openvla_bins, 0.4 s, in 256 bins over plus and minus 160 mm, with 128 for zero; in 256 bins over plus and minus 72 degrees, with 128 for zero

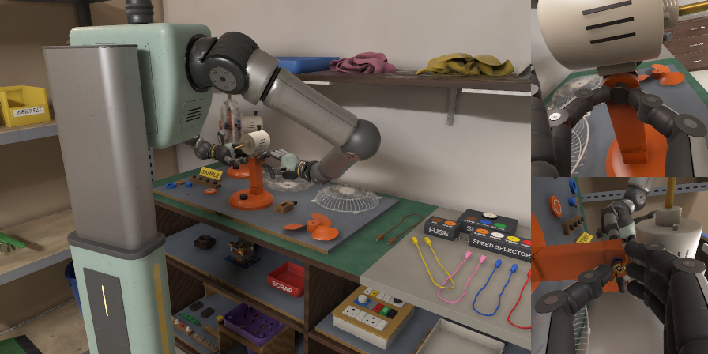R 2 -56 1473, -78 -19 60, -2 -95 -31, 13, tips 0 -16 145, 23 14 147, 0 14 147, -23 14 146. L -64 -74 1538, 81 15 -57, -56 51 -66, 14, tips 0 17 144, 23 -87 142, 0 -15 146, -23 -87 142. Base. Camera 1369, -2 -95 -31

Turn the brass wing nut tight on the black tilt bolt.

130 133 132 190 143 80 26 128 128 128 128 128 128 128 128 128 128 128 128 128 128 128 128 128 128 0 128 128 128 128 128 128 128 128 128 128 128 128 128 128 128
